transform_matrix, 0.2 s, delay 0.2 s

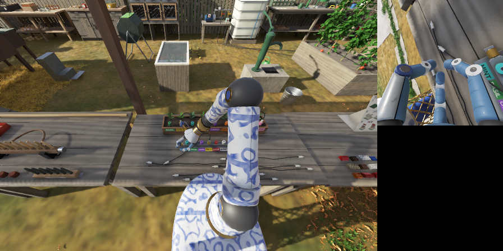R 401 203 143, -23 65 -72, 32 -65 -69, 17, tips 0 -17 146, 14 8 146, -14 8 146. Base. Head 0 51. Camera 16 151 826, 63 0 -78, 0 -100 0
matrix: 0.917 0.325 -0.231 0.401 0.394 -0.650 0.650 0.203 0.061 -0.687 -0.724 0.143; gripper: 0.017; thumb: 0.000 -0.017 0.146; index: 0.014 0.008 0.146; middle: -0.014 0.008 0.146
base: 0.000 0.000 0.000
head: -0.005 0.893

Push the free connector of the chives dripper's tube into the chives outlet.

matrix: 0.963 0.201 -0.182 0.384 0.271 -0.685 0.677 0.227 0.011 -0.701 -0.713 0.089
head: -0.004 0.893
